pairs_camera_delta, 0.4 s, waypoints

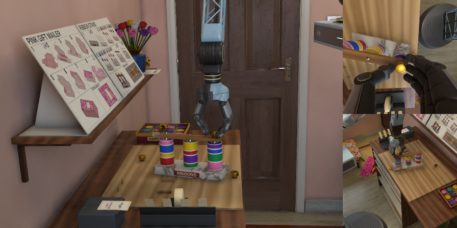R 153 56 1717, 5 97 25, 97 1 -23, 27, tips 0 -25 176, 30 22 178, 0 25 179, -30 22 178. Camera 680, -4 -97 -25

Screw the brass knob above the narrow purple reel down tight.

position x=-1 y=+0 z=+0 grip=-18 thumb thumb_x=+0 thumb_y=+17 thumb_z=-6 index index_x=+0 index_y=-7 index_z=-3 middle middle_x=+0 middle_y=-9 middle_z=-3 ring ring_x=+0 ring_y=-6 ring_z=-3
